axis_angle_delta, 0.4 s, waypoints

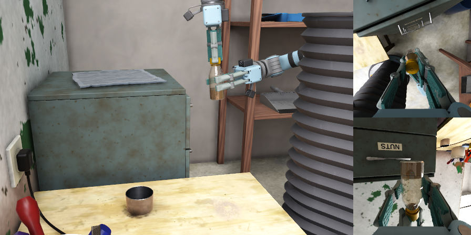R 520 35 223, 37 92 -16, -92 38 3, 45. L 524 40 303, -6 -7 -100, 58 -81 2, 28. Camera -79 860 414, 65 -70 -29, -73 -68 0

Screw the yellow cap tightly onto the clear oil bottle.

right position: 0.0 0.0 0.0; rotation: -0.77 0.04 0.63 0.3; gripper: 3.7
left position: 0.0 0.0 0.0; rotation: -0.01 -0.10 -0.99 9.6; gripper: 1.8
